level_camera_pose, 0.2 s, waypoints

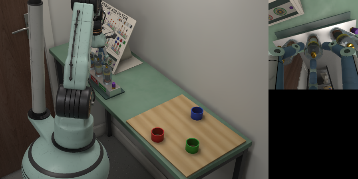R -186 1013 1634, 1 100 -1, -18 -1 -98, 47, tips 0 -31 146, 27 15 147, -28 16 147. Base. Camera 1991, -1 59 81, 100 1 0
R454753658501600499482499402047t500500500i500500500m500500500 B500500500

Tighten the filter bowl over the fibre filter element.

R454753658501600499482499402028t500506500i496498500m505497499
